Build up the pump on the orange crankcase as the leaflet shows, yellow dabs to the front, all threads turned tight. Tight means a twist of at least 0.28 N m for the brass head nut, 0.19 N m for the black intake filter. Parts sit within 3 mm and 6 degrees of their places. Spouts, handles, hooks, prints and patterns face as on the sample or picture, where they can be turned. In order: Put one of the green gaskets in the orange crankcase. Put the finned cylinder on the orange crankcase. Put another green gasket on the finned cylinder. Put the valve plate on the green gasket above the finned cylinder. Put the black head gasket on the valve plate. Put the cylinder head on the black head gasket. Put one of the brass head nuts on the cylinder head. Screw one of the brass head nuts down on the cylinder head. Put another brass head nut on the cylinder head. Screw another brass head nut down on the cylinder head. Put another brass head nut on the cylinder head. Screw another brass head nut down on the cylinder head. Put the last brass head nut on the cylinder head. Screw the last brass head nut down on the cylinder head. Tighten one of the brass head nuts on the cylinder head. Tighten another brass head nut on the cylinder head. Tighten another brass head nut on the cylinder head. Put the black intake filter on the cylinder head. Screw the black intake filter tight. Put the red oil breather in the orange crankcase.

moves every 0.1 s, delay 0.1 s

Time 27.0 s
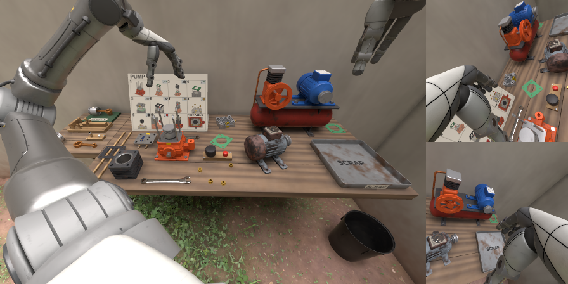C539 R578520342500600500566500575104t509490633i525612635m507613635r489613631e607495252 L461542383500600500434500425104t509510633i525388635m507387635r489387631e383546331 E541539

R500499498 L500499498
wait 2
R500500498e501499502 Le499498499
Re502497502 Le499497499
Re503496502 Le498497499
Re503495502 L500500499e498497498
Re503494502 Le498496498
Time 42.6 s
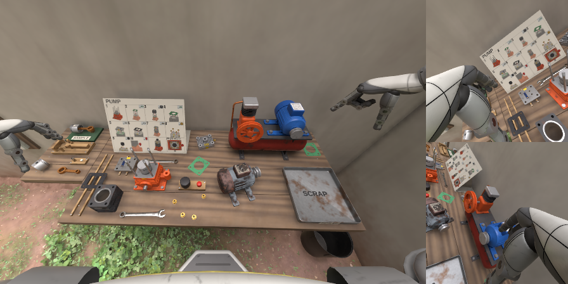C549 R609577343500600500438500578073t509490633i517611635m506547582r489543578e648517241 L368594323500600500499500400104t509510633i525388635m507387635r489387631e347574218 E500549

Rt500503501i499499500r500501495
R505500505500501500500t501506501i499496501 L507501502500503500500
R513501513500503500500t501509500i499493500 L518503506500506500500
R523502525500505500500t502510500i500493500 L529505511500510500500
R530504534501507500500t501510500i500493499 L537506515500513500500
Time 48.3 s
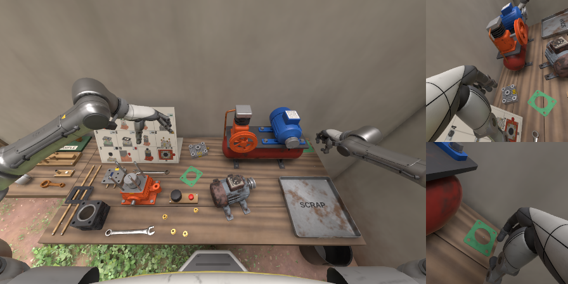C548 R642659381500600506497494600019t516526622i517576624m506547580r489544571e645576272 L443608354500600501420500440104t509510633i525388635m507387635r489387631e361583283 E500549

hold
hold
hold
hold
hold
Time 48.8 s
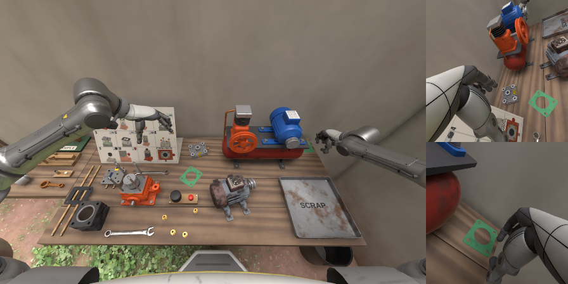C549 R642660381500600505497495600019t516526622i517576624m506547580r489544571e644576271 L443608353500600500420500440104t509510633i525388635m507387635r489387631e361583282 E500549

R495506504
R491512508
R488518511500499500500
R487519512
R488517511
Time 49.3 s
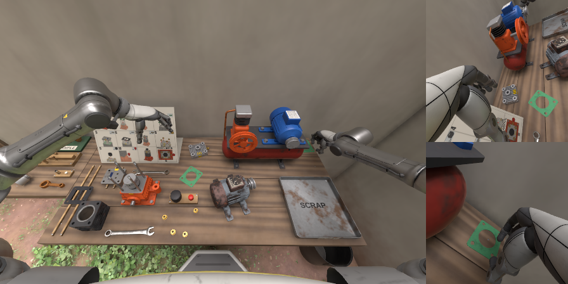C549 R639665384500600505496495600019t516526622i517576624m506547580r489544571e641580274 L443608354500600500420500440104t509510633i525388635m507387635r489387631e361583282 E500549

R491512507
R495505503
hold
hold
hold
hold
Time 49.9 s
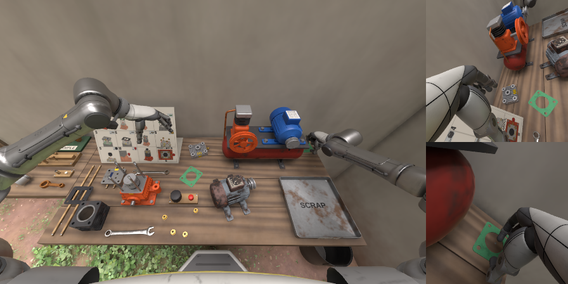C549 R636670387500600505496495600019t516526622i517576624m506547580r489544571e637585278 L443608354500600500420500440104t509510633i525388635m507387635r489387631e361583282 E500549

hold
R500499499
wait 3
R499506499
R499514499
R499516499
R499513499
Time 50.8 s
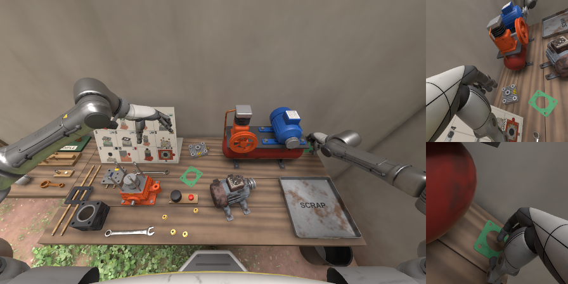C549 R636673387500600505496495600019t516526622i517576624m506547580r489544571e636587279 L443608354500600500420500440104t509510633i525388635m507387635r489387631e361583282 E500549

R500509499
R499507498
hold
hold
R499501499
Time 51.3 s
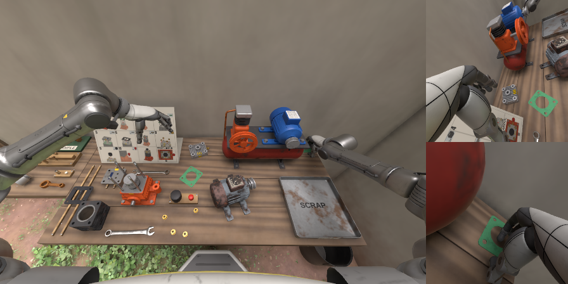C549 R636677387500600505496495600019t516526621i517576624m506547580r489544571e634590280 L443608354500600500420500440104t509510633i525388635m507387635r489387631e361583282 E500549

Rt500499501
Rt500501501i500498500
Rt501504501i501495500
hold
Rt501504501i501495500
Rt501504501i500495500
Rt501504500i500495500
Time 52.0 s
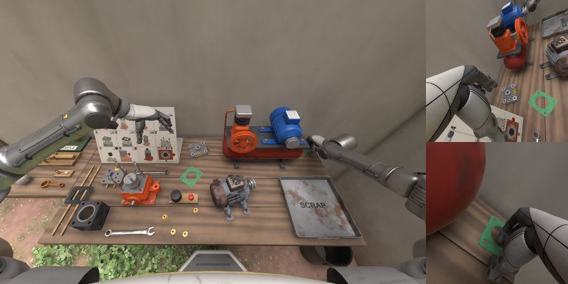C549 R636677387500600505496495600014t516529622i518571624m506547580r489544571e634590281 L443608354500600500420500440104t509510633i525388635m507387635r489387631e361583283 E500549

Rt501504500i500495500
Rt501504500i501495500
Rt501504500i501495500
Rt500504500i500495500
Rt500501500i500499500
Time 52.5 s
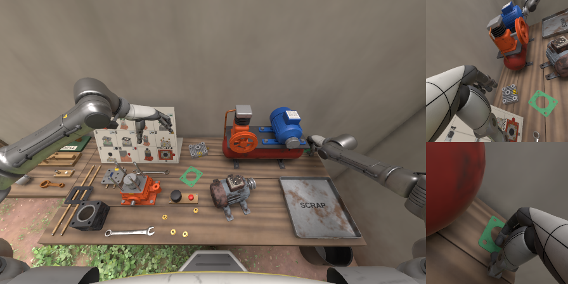C549 R636677388500600505496495600005t517534622i519565624m507547580r489544571e634590280 L443608354500600500420500440104t509510633i525388635m507387635r489387631e361583282 E500549

Rt500503499i500496498m500500499r500500499
Rt500506498i501493497m500500496r500500497
Rt500506498i501493497
Rt500507498m500500497r500500497
R500497498t500507498m500500497r500500497
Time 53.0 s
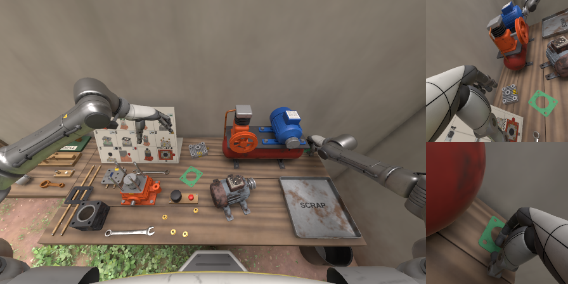C549 R636677388500600505496495600005t517534622i519565624m507547577r489544569e634590280 L443608354500600500420500440104t509510633i525388635m507387635r489387631e361583282 E500549

R500493498t500507498m500500497r500500497
R500487499
R499481499t500506498m500500497r500501497
R499471499
R499461499t500506498m500500497r500501497
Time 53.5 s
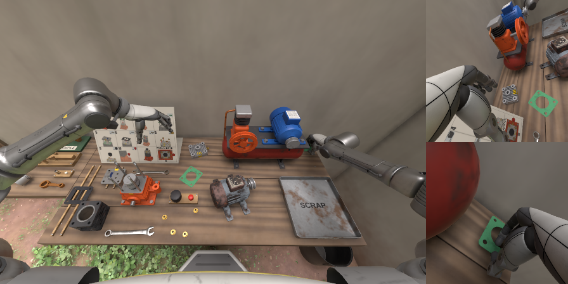C549 R636673387500600505496495600005t517535622i519565624m507547573r489544565e636588279 L443608354500600500420500440104t509510633i525388635m507387635r489387631e361583282 E500549

R499451499t500506498m500500497r500501497
R499445498e515464496
R499441499t500506498m500501498r500501498e513463498
R499441499500499501500
R499441499500498501500
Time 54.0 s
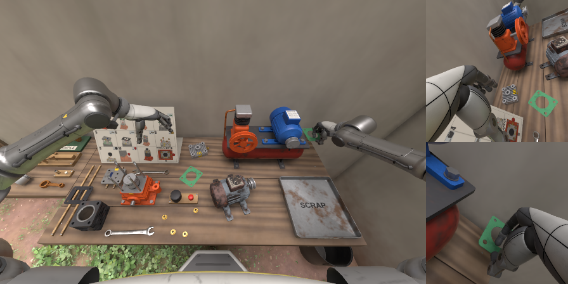C549 R636649387500600505497495600005t517535622i519565624m507548569r489546561e643573275 L443608354500600500420500440104t509510633i525388635m507387635r489387631e361583282 E500549

R500442498499496500500
R500441498499492500500
R499441497500487500500
R499442493500485501500
R499443489500484501500
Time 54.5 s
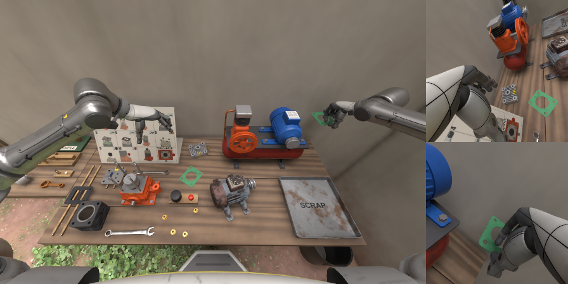C549 R636620387500600505486495599006t517535622i519565624m507548568r489546560e647555272 L443608354500600500420500440104t509510633i525388635m507387635r489387631e361583282 E500549

R499444483499484500500
R500447476499484500500t500506498
R500455466500484501500t500506498
R500464456500484501500t500506498
R499477448499484500500t500506498
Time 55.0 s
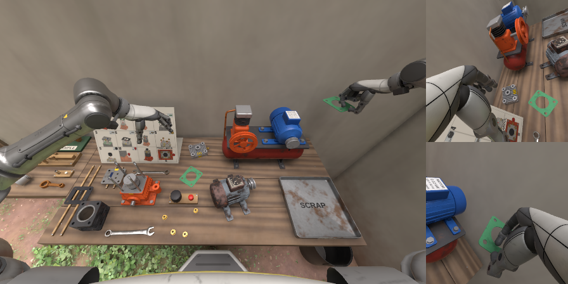C549 R636594377498600505459495591006t517535622i519565624m507548568r489546560e650541264 L443608354500600500420500440104t509510633i525388635m507387635r489387631e361583282 E500549

R497488445499485500500t500506498
R489496445499485501500t500506498
R479498448499484501500t500506498
R466499456499484501500t500506498
R457499465499484501500t500506498
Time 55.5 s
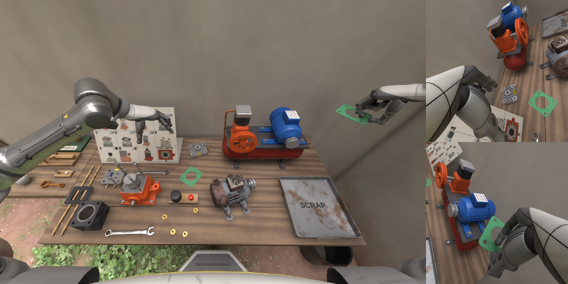C549 R631588351498600505436495577006t517535622i519565624m507548568r489546560e650524245 L443608354500600500420500440104t509510633i525388635m507387635r489387631e361583283 E500549

R449500475499484501500t500506498
R446500482499484501500t500506498
R444500489499485501500t500506498
R443500493500485501500t500506498
R442500497500484501500t500506498e505525527
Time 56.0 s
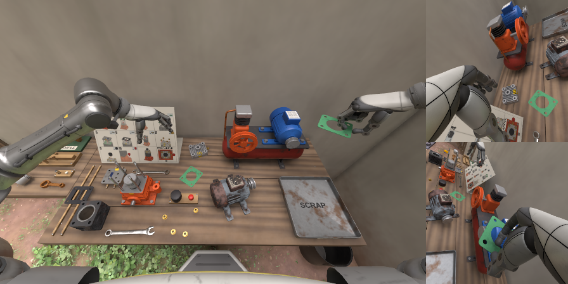C549 R607588339497600503418496557006t517535622i519565624m507548568r489546560e649520242 L443608354500600500420500440104t509510633i525388635m507387635r489387631e361583283 E500549

R442499498500484501500t499506498
R442499500500485501500t499506498
R442500499500485500500t499506498
R443501499500485500500t499506498
R443503499500485501500t499506498
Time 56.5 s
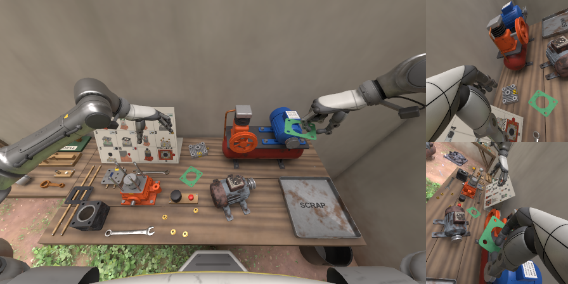C549 R577588339496600502406496532006t517535622i519565624m507548568r489546560e650534258 L443609354500600500420500440104t509510633i525388635m507387635r489387631e361583282 E500549

R443506499500485501500t499506498
R444509498500485501500t499506498e481530552
R450515499500486501500t499506498e479525546
R458520499500489501500t499506498e479526538
R473521498501493500500t499506498e487522523
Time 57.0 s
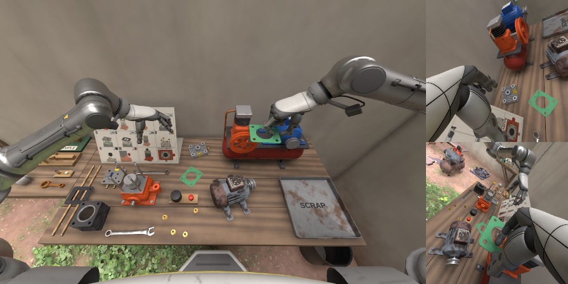C549 R549593339495600500400495507006t517535622i519565624m507548568r489546560e643549283 L443609354500600500420500440104t509510633i525388635m507387635r489387631e361583282 E500549

R487518498t499506498
R496511498t499506498
R499503499500501501500t499506498
Rt499506498
Rt499506498
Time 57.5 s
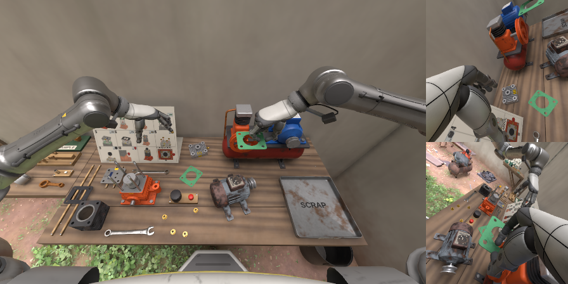C549 R541599338495600500400495501006t517535622i519565624m507548568r489546560e639554289 L443607354500600500420500440104t509510633i525388635m507387635r489387631e361583282 E500549

Rt499506498
Rt499506498 B499505500
Rt499506498 B496513500
Rt499506498 B492524500
Rt499506498 B488534500
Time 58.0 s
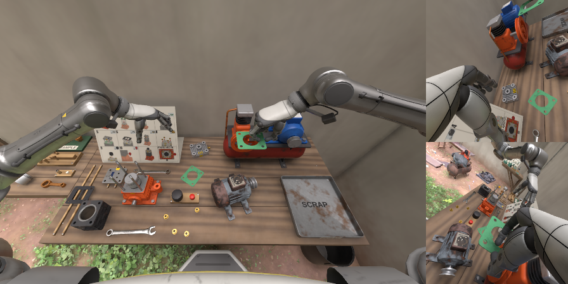C549 R541600338494600500400494501006t517535622i519565624m507548568r489546560e639554289 L443607353499600500420499440104t509510633i525388635m507387635r489387631e360583282 E500549

Rt499506498 B485543500
Rt499506498 B483551500
Rt499506498 B481557500
Rt499506498 B479562499
R500499499t499506498 B478566499
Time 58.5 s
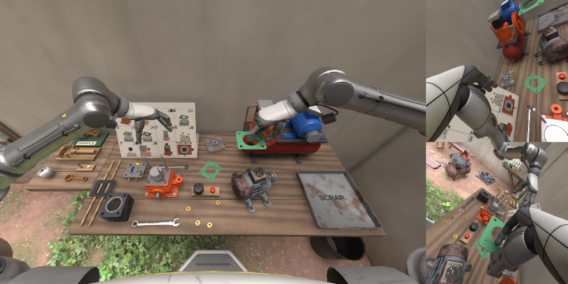C549 R541599338495600500400495501006t517535622i519565624m507548568r489546560e642554290 L443608353500600500420500440104t509510633i525388635m507387635r489387631e364583283 E500549

Rt499506498 B477568500
Rt499506498i501492497 B477569500
Rt499506498 B477568500
Rt499507498 B478566500
Rt499507498 B479561500
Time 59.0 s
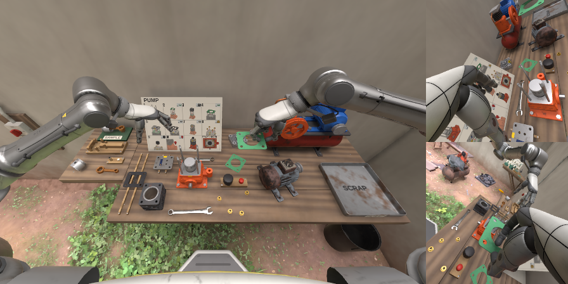C549 R542599338495600500400495501006t517534622i518564624m507548568r489546560e643554290 L443608354500600500420500440104t509510633i525388635m507387635r489387631e365583284 E500549

Rt499507498 B481556500
Rt499507498 B484549500
Rt499507498 B486541500
Rt499507498 B489532500
Rt499507498 B492523500
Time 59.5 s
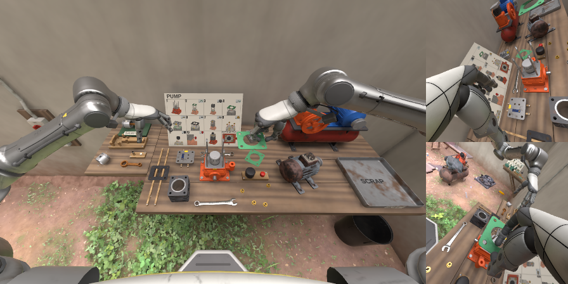C549 R542599339495600500400495501006t517534622i518564624m507548568r489546560e642554290 L444608354500600500420500440104t509510633i525388635m507387635r489387631e364583283 E500549

Rt499507498 B496513500
Rt499507497
Rt499507497
Rt499507498
Rt499507498
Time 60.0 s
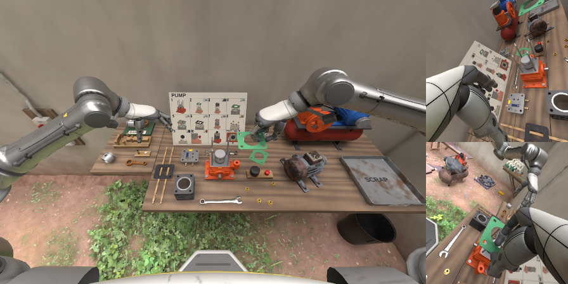C549 R542599339495600500400495501006t517534622i518564624m507548568r489546560e639554289 L443608354500600500420500440104t509510633i525388635m507387635r489387631e361583283 E500549

Rt499507498
Rt499507498
Rt499507498
Rt499507498
Rt499507498 L501499499
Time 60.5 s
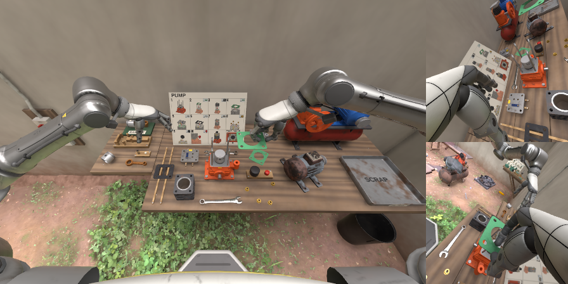C549 R542599338495600500400495501006t517534622i519564624m507548568r489546560e639554289 L443608354500600500420500440104t509510633i525388635m507387635r489387631e361583282 E500549

Rt499507497
R499500499t499507497
R492503503t499507498
R484507509t499507498
R475512515501500500500t499507498
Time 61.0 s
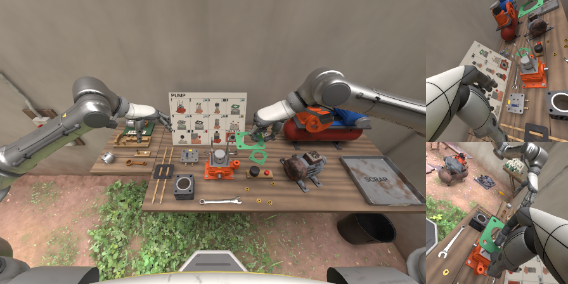C549 R540600340495600500400495501006t517534622i519564624m507548568r489546560e638555290 L443607354500600500420500440104t509510633i525388635m507387635r489387631e361583283 E500549

R469517519t499507498
R464520521502500500500t499507498
R463521521t499507498
R466522519t499507498
R471522516502500500500t499507498
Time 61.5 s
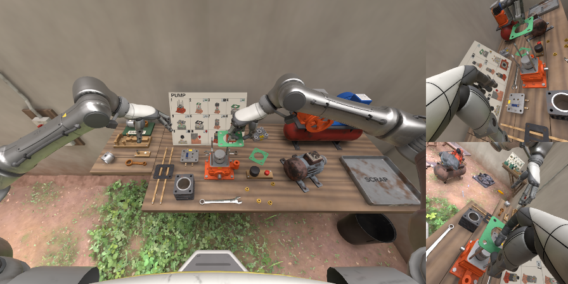C549 R523610350495600501400495501006t517534622i519564624m507548568r489546560e626565304 L443608353500600500420500440104t509510633i525388635m507387635r489387631e361583282 E500549

R481520511t499507498
R490516505t499507497
R497509501501500501500t499507497
Rt499507498
Rt499507498
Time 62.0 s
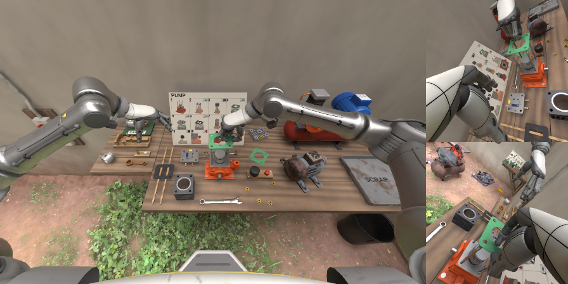C549 R516618354495600502400495500006t517534622i518564624m507548568r489546560e618572309 L443608353500600500420500440104t509510633i525388635m507387635r489387631e361583282 E500549

Rt499507498
R500500499t499507498
R501504499t499507498
R501508499501500501500t498507498
R501508499t498507498
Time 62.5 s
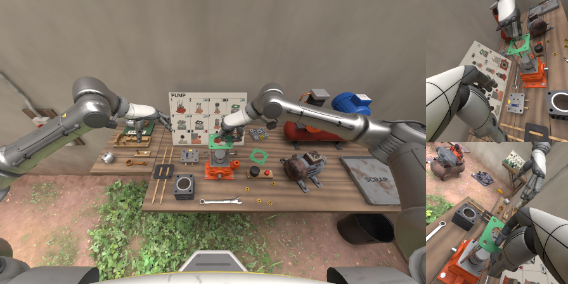C549 R516619355495600502400495500006t517534622i519564624m507548568r489546560e618573309 L443608353500600500420500440104t509510633i525388635m507387635r489387631e361583282 E500549

R501506499t498507498
R501505499t498507498
R501506499t498507498
R501505499t498507498
R500505499t498507497
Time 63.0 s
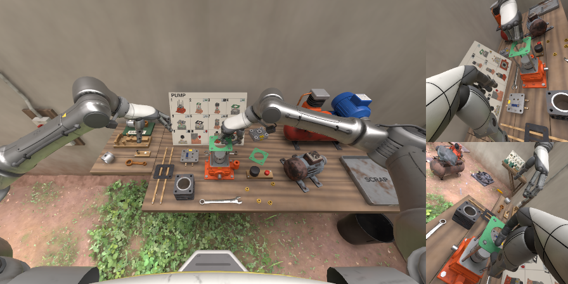C549 R517623355494600503400494500006t517534622i519564624m507548568r489546560e618575308 L443608353500600500420500440104t509510633i525388635m507387635r489387631e361583282 E500549

Rt498507497
Rt498507498
Rt498507498
Rt498507498
R501499499t498507498
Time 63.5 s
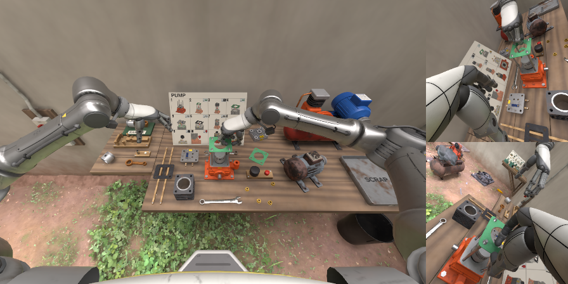C549 R517624355494600503400494500006t517534622i519564624m507548568r489546560e618576308 L443608353500600500420500440104t509510633i525388635m507387635r489387631e361583282 E500549

Rt498507498
Rt498507498
R501500498t498507498
Rt498507498
Rt498507497
R501499499t498507497
Rt498507498
R501500499501500500500t498507498
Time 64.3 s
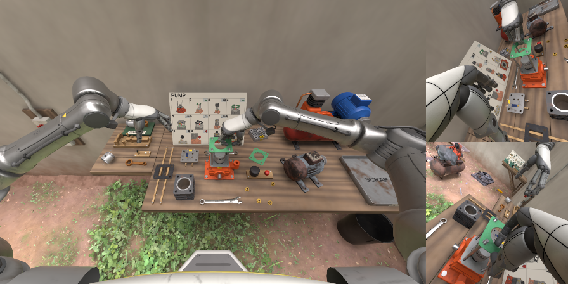C549 R517624355494600503400494500006t517534622i519564624m507548568r489546560e618576308 L443608353500600500420500440104t509510633i525388635m507387635r489387631e361583282 E500549

R500502499504500499500t498507498
R500505498507500499500t498507498
R500509497509500500500t498507498
R501512497508500500500t498507498
R501513498t498507498e501507496
